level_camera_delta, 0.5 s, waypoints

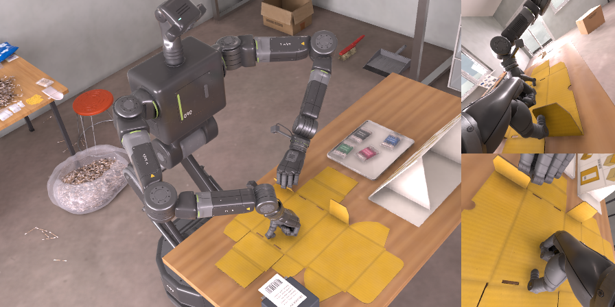R 5 1388 1135, -22 96 -14, 84 26 47, 11, tips 16 16 107, 20 42 63, 6 43 74, -10 40 66, -21 39 60. L 29 1332 1290, -16 94 -30, 44 34 84, 10, tips 16 -17 107, 21 -42 63, 6 -43 75, -10 -40 66, -22 -39 60. Base. Camera 1381, -8 66 74, 99 11 0

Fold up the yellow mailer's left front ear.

R498511501501501500499t501501500i501500500m500500500r500500501l500500500 L488533485515500491499t500500500i500501501m500500500r500500499l501500500 B500500500
